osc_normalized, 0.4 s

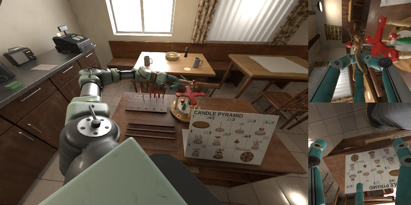R 402 -204 391, 0 0 -100, 0 100 0, 142, tips 0 -82 147, 71 41 147, -71 41 147. L 580 380 285, 69 -68 -26, -57 -28 -77, 0, tips 0 10 147, 5 -5 146, -6 -4 146. Base. Head 48 44. Camera 81 62 668, 48 53 -70, 74 -67 0

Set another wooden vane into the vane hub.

[0.000, 0.000, 0.000, 0.000, 0.000, 0.000, -1.00, 0.000, 0.000, 0.000, 0.000, 0.000, 0.000, 0.000, 0.000, 0.000, 0.045, -0.036, -0.014, 0.000, 0.000, 0.000, 1.00, 0.000, 0.000, 0.000, 0.000, 0.000, 0.000, 0.000, 0.000, 0.000, 0.000, 0.000, 0.000, 0.000, 0.000]
